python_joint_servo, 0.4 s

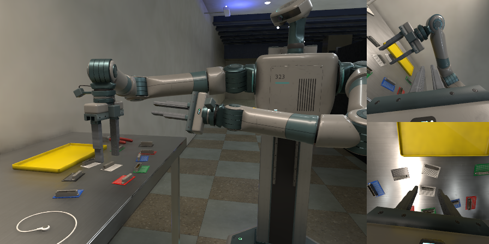R joints 69 72 -58 91 84 -102 -69, 550 -578 40, 0 1 -100, -100 8 0, 66. L joints 71 -10 -89 93 -15 -11 -27, 428 -461 177, -1 -100 7, -39 7 92, 20. Torso joints 612. Camera 1214 -126 274, -94 -29 -17, -29 96 0
right.servo_j([1.203, 1.265, -1.016, 1.597, 1.468, -1.774, -1.205])
right.gripper.move(0.066)
left.servo_j([1.238, -0.170, -1.552, 1.620, -0.268, -0.189, -0.478])
left.gripper.move(0.020)
torso.move(0.612)

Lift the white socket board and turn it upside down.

right.servo_j([1.205, 1.265, -1.015, 1.596, 1.468, -1.776, -1.205])
left.servo_j([1.162, -0.197, -1.560, 1.653, -0.176, -0.411, -0.308])
torso.move(0.611)
